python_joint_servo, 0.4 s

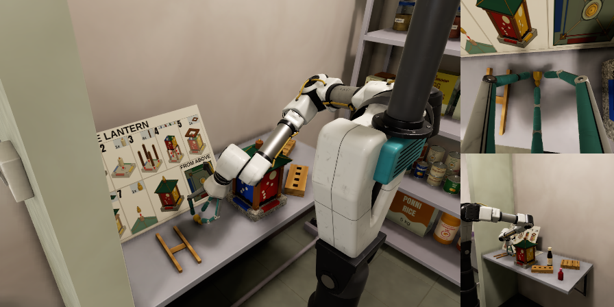R joints 78 30 -121 117 32 -62 -125, 529 0 43, 42 14 -90, -49 -79 -35, 36, tips 0 -24 199, 21 12 200, -21 12 200. Torso joints 522. Base. Camera -193 528 808, 63 -59 -50, -68 -74 1
arm.servo_j([1.367, 0.524, -2.104, 2.046, 0.563, -1.084, -2.177])
arm.gripper.move(0.036)
arm.move_thumb(0.000, -0.024, 0.199)
arm.move_index(0.021, 0.012, 0.200)
arm.move_middle(-0.021, 0.012, 0.200)
torso.move(0.522)
base.move(0.000, 0.000, 0.000)

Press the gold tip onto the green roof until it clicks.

arm.servo_j([1.201, 0.570, -2.049, 2.082, 0.229, -1.208, -1.824])
arm.move_thumb(0.000, -0.025, 0.199)
